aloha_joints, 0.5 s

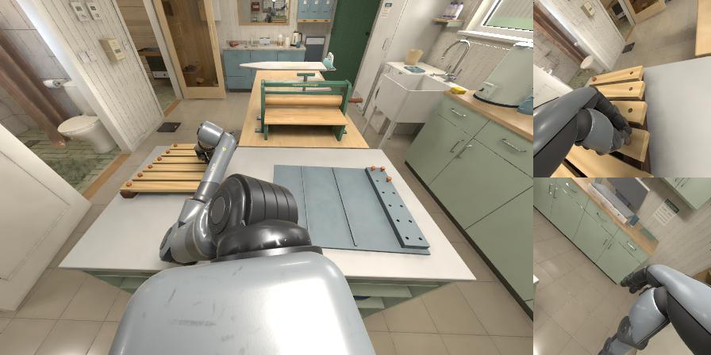R joints 80 53 -44 95 -117 94 -129, 586 -71 336, 0 0 -100, 100 0 0, 96, tips 17 -13 122, 29 106 123, 6 107 125, -18 107 121. L joints -39 14 74 107 12 -87 55, -113 718 78, 1 0 -100, 60 -80 1, 0, tips 16 -43 123, 24 -52 124, 6 -49 123, -13 -41 62. Torso joints 709. Base. Head 83 45. Camera 61 77 586, 8 71 -70, 99 -12 0
[-0.680, 0.244, 1.294, 1.873, 0.212, -1.518, 0.964, 0.00, 0.016, -0.043, 0.123, 0.024, -0.052, 0.124, 0.006, -0.049, 0.123, -0.013, -0.041, 0.062, 1.390, 0.929, -0.774, 1.656, -2.034, 1.635, -2.253, 1.00, 0.017, -0.013, 0.122, 0.029, 0.106, 0.123, 0.006, 0.107, 0.125, -0.018, 0.107, 0.121, 0.709, 0.000, 0.000, 0.000, 1.451, 0.781]

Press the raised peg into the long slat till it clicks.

[-0.678, 0.235, 1.263, 1.829, 0.204, -1.470, 0.980, 0.00, 0.019, -0.061, 0.116, 0.023, -0.042, 0.120, 0.006, -0.043, 0.120, -0.013, -0.041, 0.058, 1.403, 0.916, -0.779, 1.650, -2.038, 1.645, -2.248, 1.00, 0.017, -0.013, 0.122, 0.029, 0.106, 0.124, 0.006, 0.107, 0.125, -0.018, 0.107, 0.121, 0.707, 0.000, 0.000, 0.000, 1.450, 0.781]
